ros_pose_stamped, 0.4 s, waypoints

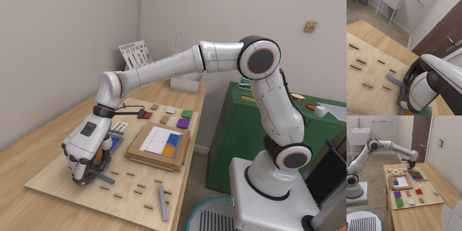R 664 223 15, 1 0 -100, 18 98 0, 6, tips 25 47 155, 25 86 157, 9 62 106, -14 57 93, -31 56 85. Base. Camera 391 541 484, 13 -85 -51, -97 -22 12
pose: {position: {x: 0.6642, y: 0.2227, z: 0.0148}, orientation: {x: 0.089, y: 0.996, z: -0.001, w: 0.005}}
gripper: {position: 0.0055}
thumb: {thumb_x: 0.0245, thumb_y: 0.0472, thumb_z: 0.1549}
index: {index_x: 0.0252, index_y: 0.0861, index_z: 0.1566}
middle: {middle_x: 0.0087, middle_y: 0.0619, middle_z: 0.1056}
ring: {ring_x: -0.0143, ring_y: 0.0569, ring_z: 0.0934}
little: {little_x: -0.0305, little_y: 0.0557, little_z: 0.0845}
base: {forward: 0.0000, left: 0.0000, turn_left: 0.000}

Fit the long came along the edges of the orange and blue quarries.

pose: {position: {x: 0.6638, y: 0.2231, z: 0.0094}, orientation: {x: 0.089, y: 0.996, z: -0.001, w: 0.005}}
gripper: {position: 0.0035}
thumb: {thumb_x: 0.0246, thumb_y: 0.0502, thumb_z: 0.1549}
index: {index_x: 0.0251, index_y: 0.0840, index_z: 0.1569}
middle: {middle_x: 0.0083, middle_y: 0.0619, middle_z: 0.1050}
ring: {ring_x: -0.0135, ring_y: 0.0569, ring_z: 0.0935}
little: {little_x: -0.0294, little_y: 0.0557, little_z: 0.0846}
base: {forward: 0.0000, left: -0.0001, turn_left: 0.000}
